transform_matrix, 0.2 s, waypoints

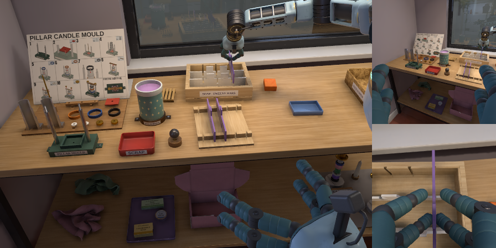R 534 -594 152, 15 -56 -81, -96 -27 0, 15, tips 19 -15 131, 19 16 131, -19 8 129, -19 -8 129. L 316 357 349, 70 -71 -8, -72 -70 -3, 112, tips 19 66 131, 19 -66 131, -19 -66 131, -19 66 131. Base. Camera 319 673 677, 27 -78 -57, -95 -30 -5
right matrix: 0.221 -0.963 0.153 0.534 -0.783 -0.269 -0.561 -0.594 0.581 0.004 -0.814 0.152; gripper: 0.015; thumb: 0.019 -0.015 0.131; index: 0.019 0.016 0.131; middle: -0.019 0.008 0.129; ring: -0.019 -0.008 0.129
left matrix: 0.034 -0.717 0.696 0.316 -0.072 -0.697 -0.714 0.357 0.997 -0.025 -0.075 0.349; gripper: 0.112; thumb: 0.019 0.066 0.131; index: 0.019 -0.066 0.131; middle: -0.019 -0.066 0.131; ring: -0.019 0.066 0.131
base: 0.000 0.000 0.000

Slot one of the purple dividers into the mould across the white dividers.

right matrix: 0.221 -0.963 0.154 0.533 -0.783 -0.270 -0.560 -0.593 0.581 0.003 -0.814 0.143; index: 0.019 0.015 0.131; middle: -0.019 -0.007 0.121; ring: -0.019 0.008 0.121
left matrix: 0.037 -0.717 0.696 0.316 -0.070 -0.697 -0.714 0.357 0.997 -0.023 -0.076 0.349
